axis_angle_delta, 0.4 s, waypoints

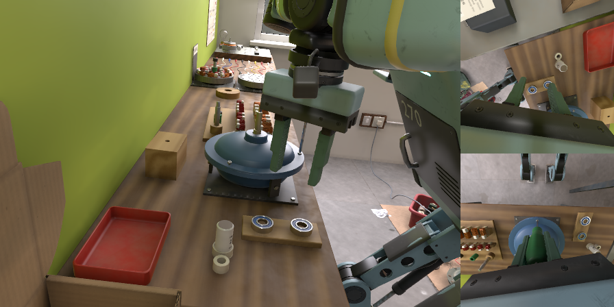R 337 -34 209, -1 0 -100, -25 97 0, 27. L 400 268 183, 2 0 -100, 87 -50 2, 45. Base. Camera 484 689 387, 1 -91 -42, -99 -5 9

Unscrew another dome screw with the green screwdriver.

right position: 0.0 0.1 1.7; rotation: 0.00 -0.01 -1.00 28.1; gripper: 0.0
left position: 0.0 0.0 0.0; rotation: -0.05 0.44 -0.90 0.1
base: 0.0 0.0 0.0
